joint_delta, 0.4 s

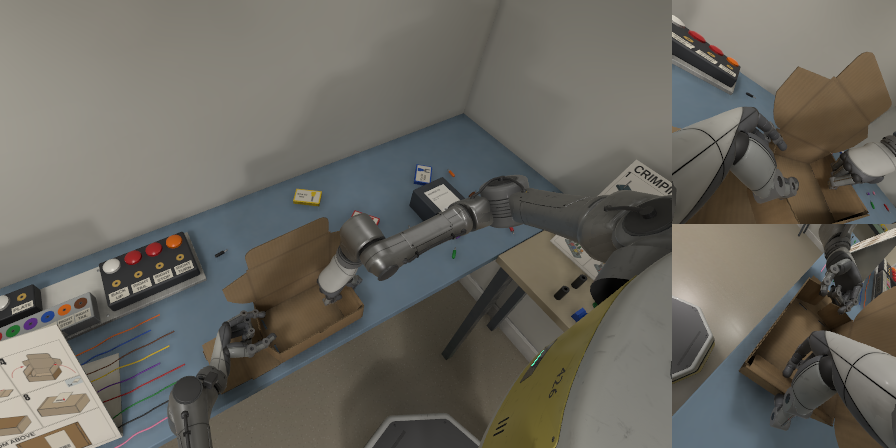R joints 36 37 -63 112 44 -74 -1, 506 -108 44, -3 -35 -94, 29 89 -35, 15, tips 16 27 122, 18 69 122, 7 48 70, -11 45 62. L joints 19 33 -29 82 113 -45 1, 578 97 73, -29 -92 -24, -96 29 7, 28, tips 14 -20 133, 18 -81 135, 6 -47 78, -11 -44 70. Torso joints 893. Base. Camera 224 261 927, 40 -46 -79, -74 -67 2

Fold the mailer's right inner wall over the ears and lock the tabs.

R545446452433502403529488t501511497i501493498m500500509r500499508 L498496501493502497493504t500502500i498497500m500500500r500500500 B500500500
